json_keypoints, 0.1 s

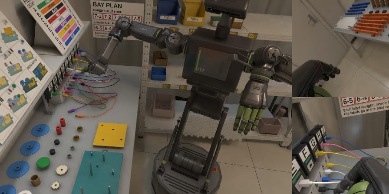R 197 -729 141, 11 -74 -67, -98 -21 6, 0, tips 15 38 125, 17 49 125, 6 44 70, -10 40 62, -21 40 56. L 461 177 372, 0 0 -100, -100 0 0, 96, tips 15 12 123, 21 -106 124, 4 -106 125, -13 -107 122, -28 -104 102. Base. Camera 1153 124 889, -73 -32 -60, -44 90 6
{"right": {"points": [183.2, -640.6, 221.5, 206.4, -726.9, 140.8, 186.9, -731.1, 142.1], "thumb": [14.5, 38.3, 124.7], "index": [17.0, 49.1, 124.8], "middle": [6.2, 44.0, 69.9], "ring": [-9.7, 39.9, 62.0], "little": [-21.1, 39.6, 56.1]}, "left": {"points": [461.1, 177.0, 492.2, 402.8, 177.0, 372.3, 518.8, 177.1, 372.0], "thumb": [15.1, 12.0, 123.1], "index": [21.1, -105.6, 124.2], "middle": [4.0, -106.2, 125.3], "ring": [-12.5, -106.9, 121.5], "little": [-28.1, -104.4, 102.2]}, "base": [0.0, 0.0, 0.000]}

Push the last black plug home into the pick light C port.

{"right": {"points": [164.7, -631.1, 190.2, 177.5, -716.2, 105.9, 157.7, -718.4, 107.6], "thumb": [14.8, 42.7, 123.6], "index": [16.9, 50.8, 125.1], "middle": [6.2, 44.0, 71.9], "ring": [-9.7, 41.0, 64.0], "little": [-21.0, 39.5, 57.6]}, "left": {"points": [460.3, 177.3, 492.4, 402.0, 177.3, 372.6, 518.0, 177.4, 372.3]}}
